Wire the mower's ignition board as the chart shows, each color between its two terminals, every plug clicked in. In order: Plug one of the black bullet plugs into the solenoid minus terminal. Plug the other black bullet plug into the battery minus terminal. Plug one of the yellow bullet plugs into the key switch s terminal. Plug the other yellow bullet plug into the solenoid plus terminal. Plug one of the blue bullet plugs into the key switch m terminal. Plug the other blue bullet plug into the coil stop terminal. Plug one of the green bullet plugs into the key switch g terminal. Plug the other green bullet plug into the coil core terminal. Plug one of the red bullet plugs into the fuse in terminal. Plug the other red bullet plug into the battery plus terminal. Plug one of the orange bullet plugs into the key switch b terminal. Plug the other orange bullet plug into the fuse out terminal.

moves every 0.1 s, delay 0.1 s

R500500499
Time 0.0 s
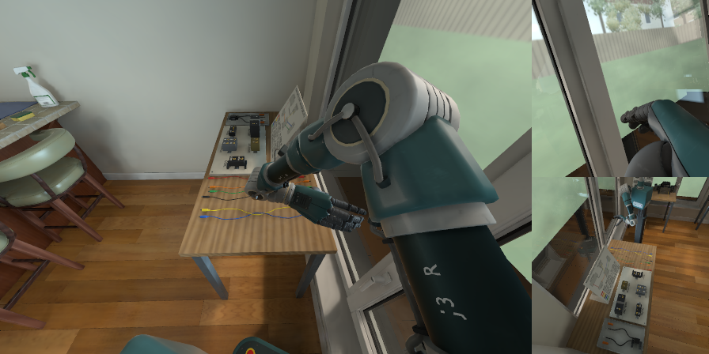C544 R550596322585547522542463417096t515488623i521606624m504606625r487607622l472604602e532524292 E521544

B500501500
B499505498
R499499499 B498511497
B497517495
B496522494
B496527492
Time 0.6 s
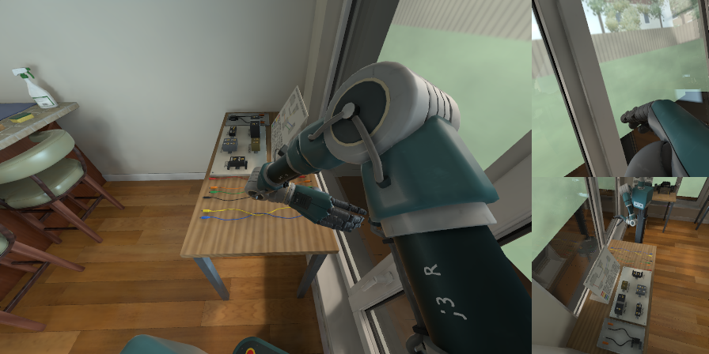C544 R550596322585548522542463417096t515488623i521606624m504606625r487607622l472604602e530524293 E521544

B495532490
B494537488
B493541487
B493545487
B493549486
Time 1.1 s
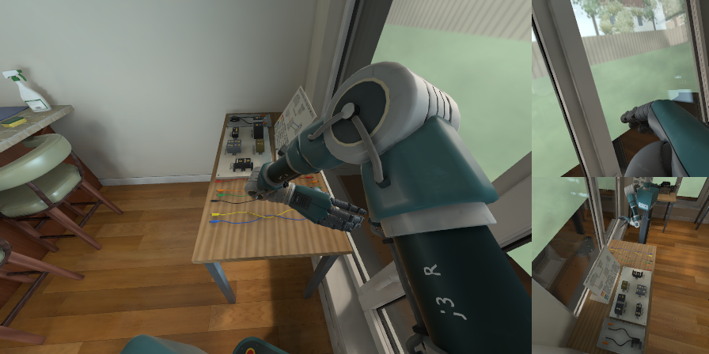C544 R550596322585548522542463417096t515488623i521606624m504606625r487607622l472604602e530524293 E521544

B492553484
B492556483
B491559482
B491562481
B490564480
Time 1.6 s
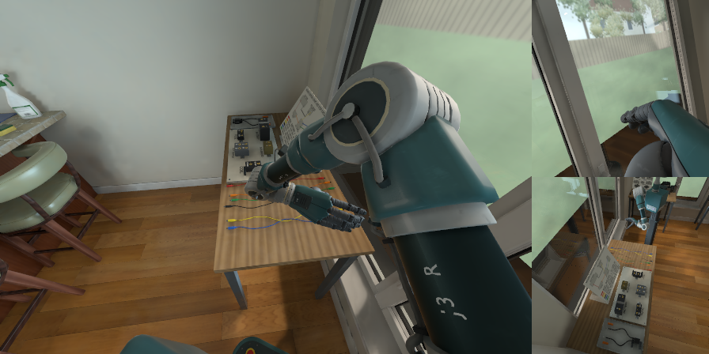C544 R550596322585548522542463417096t515488623i521606624m504606625r487607622l472604602e529524293 E521544

B490566480
B490567480
B490567480
B490567480
B490567480
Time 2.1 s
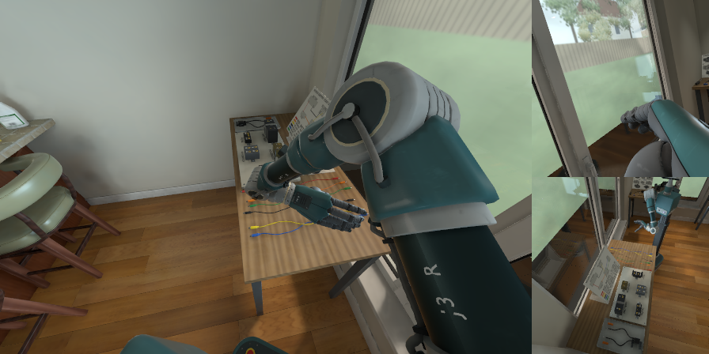C544 R550596322585548522542463417096t515488623i521606624m504606625r487607622l472604602e530524293 E521544

B490567479
B490566480
B490565480
B490563481
B491561482
